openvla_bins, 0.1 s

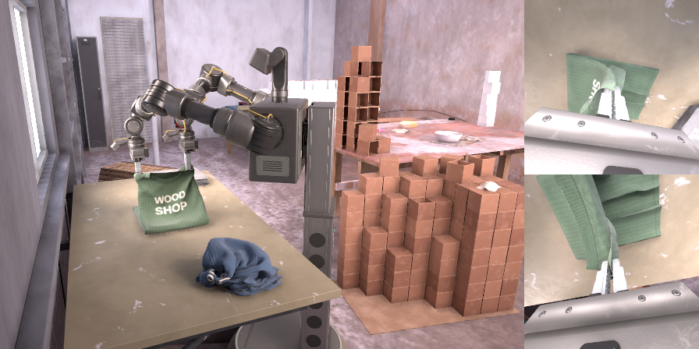R -319 -34 1758, 0 96 27, -39 -25 89, 7. L -506 4 1679, 0 96 27, -39 -25 89, 2. Base. Camera 1467, 0 -96 -27

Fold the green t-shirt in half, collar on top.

127 129 126 128 126 127 17 128 129 124 128 126 127 2 128 128 126
